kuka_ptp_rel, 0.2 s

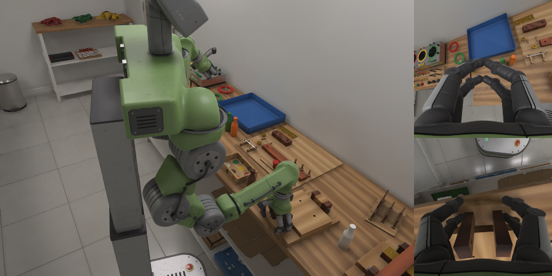R joints -11 -31 63 75 129 135 44, 413 -132 48, 1 0 -100, -11 99 0, 68, tips 18 -42 147, 18 42 146, -18 45 147, -18 -47 146. L joints 66 -19 76 93 80 -140 96, 353 550 359, 61 35 -71, 13 -93 -35, 0, tips 18 9 145, 18 -4 146, -18 -7 146, -18 6 146. Torso joints 777. Base. Camera -64 -740 961, 24 77 -59, 96 -27 4

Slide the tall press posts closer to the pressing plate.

R: PTP_REL {A1 0.18, A2 0.21, A3 -0.04, A4 -0.22, A5 0.18, A6 0.22, A7 0.06}
R: GRIP(67.8)
R: SET_middle({middle_x 0.0, middle_y -1.4, middle_z -0.3})
R: SET_ring({ring_x 0.0, ring_y 2.5, ring_z -0.2})
L: PTP_REL {A1 -0.11, A2 0.05, A3 -0.05, A4 -0.01, A5 -0.11, A6 0.02, A7 0.02}
